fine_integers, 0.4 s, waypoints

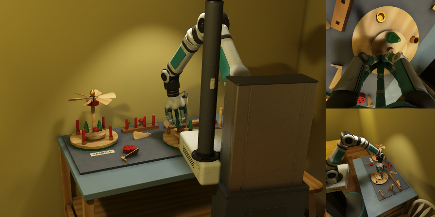R 553 118 99, -5 -17 -98, -97 23 1, 16, tips 0 -16 146, 16 -5 146, 10 13 146, -9 13 147, -15 -5 146. Base. Camera -1111 563 772, 92 -20 -33, -21 -98 2
55280,11829,9872,18600,-23370,1519,1605,0,-1623,14596,1588,-546,14618,999,1296,14635,-904,1256,14653,-1502,-507,14612,0,0,0

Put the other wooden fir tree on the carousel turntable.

55322,12068,8853,18597,-23370,1514,120,0,-579,14030,235,-39,13854,9,23,13743,149,-236,13605,-254,-98,13901,0,-8,0
